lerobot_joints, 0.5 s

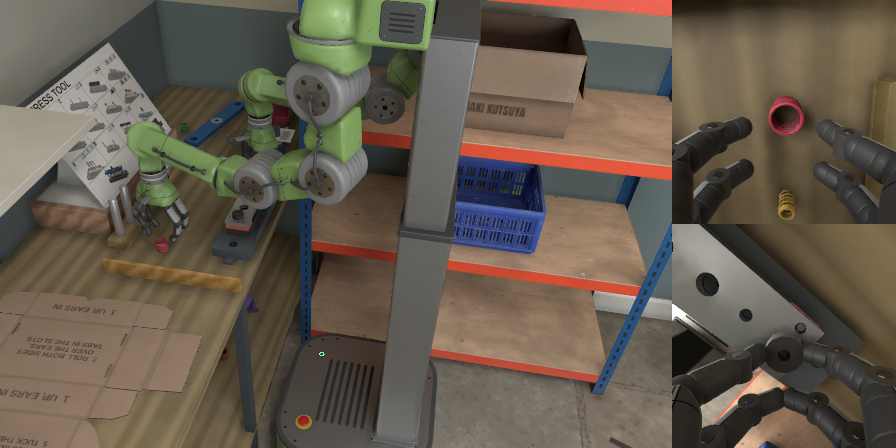R joints -7 -66 86 79 43 -123 97, 323 -170 88, 0 0 -100, 67 -74 0, 21, tips 18 -18 147, 18 19 146, -18 5 142, -18 -6 142. L joints -18 -5 58 44 140 119 -28, 507 62 47, -1 0 -100, 100 -10 -1, 47, tips 18 32 147, 18 -32 147, -18 -32 147, -18 32 146. Torso joints 756. Base. Camera -97 1131 985, 13 -78 -62, -98 -19 3
{"right_j1.pos": -6.6, "right_j2.pos": -66.1, "right_j3.pos": 85.6, "right_j4.pos": 79.5, "right_j5.pos": 42.6, "right_j6.pos": -123.0, "right_j7.pos": 97.0, "right_grip.pos": 17, "right_thumb_x.pos": 18.4, "right_thumb_y.pos": -18.0, "right_thumb_z.pos": 146.5, "right_index_x.pos": 18.4, "right_index_y.pos": 19.4, "right_index_z.pos": 146.2, "right_middle_x.pos": -18.4, "right_middle_y.pos": 4.7, "right_middle_z.pos": 142.3, "right_ring_x.pos": -18.4, "right_ring_y.pos": -5.8, "right_ring_z.pos": 141.9, "left_j1.pos": -17.6, "left_j2.pos": -4.9, "left_j3.pos": 57.6, "left_j4.pos": 43.6, "left_j5.pos": 139.5, "left_j6.pos": 119.1, "left_j7.pos": -28.3, "left_grip.pos": 38, "left_thumb_x.pos": 18.4, "left_thumb_y.pos": 31.5, "left_thumb_z.pos": 146.7, "left_index_x.pos": 18.4, "left_index_y.pos": -31.8, "left_index_z.pos": 146.8, "left_middle_x.pos": -18.4, "left_middle_y.pos": -31.7, "left_middle_z.pos": 147.1, "left_ring_x.pos": -18.4, "left_ring_y.pos": 31.9, "left_ring_z.pos": 146.5, "t1.pos": 756.4, "forward.pos": 0.0, "left.pos": 0.0, "turn_left.pos": 0.0}

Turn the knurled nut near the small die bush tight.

{"right_j1.pos": -9.8, "right_j2.pos": -67.6, "right_j3.pos": 86.3, "right_j4.pos": 79.8, "right_j5.pos": 42.0, "right_j6.pos": -122.1, "right_j7.pos": 145.2, "right_grip.pos": 6, "right_thumb_x.pos": 18.5, "right_thumb_y.pos": 3.0, "right_thumb_z.pos": 136.6, "right_index_x.pos": 18.4, "right_index_y.pos": -9.1, "right_index_z.pos": 132.4, "right_middle_x.pos": -18.4, "right_middle_y.pos": -11.8, "right_middle_z.pos": 132.9, "right_ring_x.pos": -18.4, "right_ring_y.pos": 10.2, "right_ring_z.pos": 132.6, "left_j1.pos": -17.6, "left_j2.pos": -5.0, "left_j3.pos": 57.6, "left_j4.pos": 43.6, "left_j5.pos": 139.5, "left_j6.pos": 119.1, "left_j7.pos": -28.3, "left_grip.pos": 38, "left_thumb_x.pos": 18.4, "left_thumb_y.pos": 31.4, "left_thumb_z.pos": 146.7, "left_index_x.pos": 18.4, "left_index_y.pos": -31.9, "left_index_z.pos": 146.8, "left_middle_x.pos": -18.4, "left_middle_y.pos": -31.8, "left_middle_z.pos": 147.0, "left_ring_x.pos": -18.4, "left_ring_y.pos": 32.3, "left_ring_z.pos": 146.5, "t1.pos": 756.4, "forward.pos": 0.0, "left.pos": 0.0, "turn_left.pos": 0.0}
